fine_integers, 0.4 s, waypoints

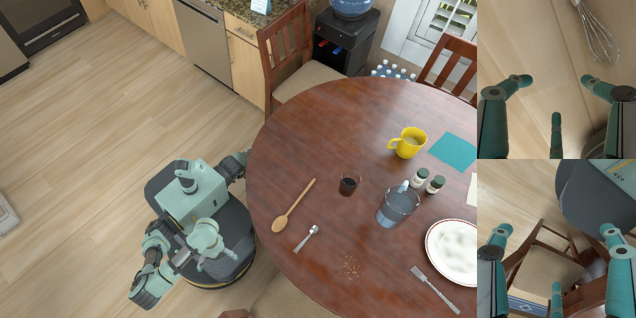R 310 -122 924, 0 0 -100, 0 100 0, 142, tips 0 -82 147, 71 41 147, -71 41 147. L -192 456 135, -6 10 -99, 99 14 -4, 85, tips 0 51 146, 44 -26 147, -44 -25 147. Camera 720 -264 2221, -42 33 -84, 71 70 -8
30975,-12164,92402,0,-31383,23,14210,0,-8182,14668,7069,4079,14675,-7071,4081,14674,-19226,45577,13458,-19948,-22881,-530,8543,0,5104,14612,4360,-2560,14684,-4367,-2547,14663

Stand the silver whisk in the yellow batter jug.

30934,-12151,92401,2,-31386,25,14210,0,-8180,14669,7068,4079,14675,-7068,4079,14675,-10428,45892,10822,-18987,-24262,-3116,8606,0,5103,14608,4389,-2586,14685,-4375,-2584,14684
